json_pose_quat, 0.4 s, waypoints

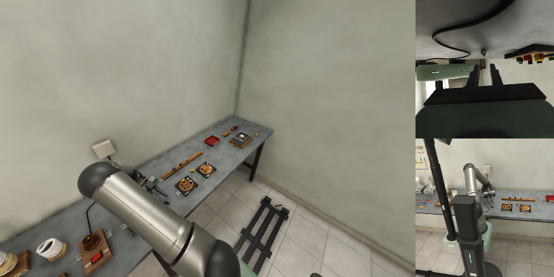R 437 -53 848, -79 -35 -50, 40 -92 0, 24. Base. Camera -8 86 1523, 56 -59 -58, -73 -68 0
{"arm": {"position": [0.437, -0.053, 0.848], "rotation": [0.102, 0.848, 0.176, -0.490], "gripper": 0.024}, "base": [0.000, 0.000, 0.000]}

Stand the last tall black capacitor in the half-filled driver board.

{"arm": {"position": [0.438, -0.054, 0.826], "rotation": [0.100, 0.851, 0.164, -0.489]}}
